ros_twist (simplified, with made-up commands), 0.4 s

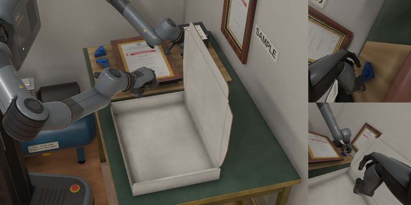R 519 -17 1030, 25 28 -92, 61 70 38, 14, tips 18 25 107, 26 67 109, 6 44 74, -13 41 67. L 685 366 889, 9 33 -94, -100 1 -10, 14, tips 18 -25 107, 26 -67 109, 6 -44 74, -13 -40 67. Camera 652 -1254 2077, -7 74 -67, 100 9 0

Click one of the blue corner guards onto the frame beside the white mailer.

right_twist: {linear: {x: 0.000, y: 0.000, z: 0.000}, angular: {x: 0.00, y: 0.00, z: 0.00}}
right_gripper: {position: 0.015}
right_thumb: {thumb_x: 0.000, thumb_y: 0.000, thumb_z: 0.000}
right_index: {index_x: 0.000, index_y: 0.000, index_z: 0.000}
right_middle: {middle_x: 0.000, middle_y: 0.000, middle_z: 0.000}
right_ring: {ring_x: 0.000, ring_y: 0.000, ring_z: 0.000}
left_twist: {linear: {x: 0.000, y: 0.001, z: -0.035}, angular: {x: 0.00, y: 0.00, z: -0.02}}
left_gripper: {position: 0.015}
left_thumb: {thumb_x: 0.000, thumb_y: 0.000, thumb_z: 0.000}
left_index: {index_x: 0.000, index_y: 0.000, index_z: 0.000}
left_middle: {middle_x: 0.000, middle_y: 0.000, middle_z: 0.000}
left_ring: {ring_x: 0.000, ring_y: 0.000, ring_z: 0.000}
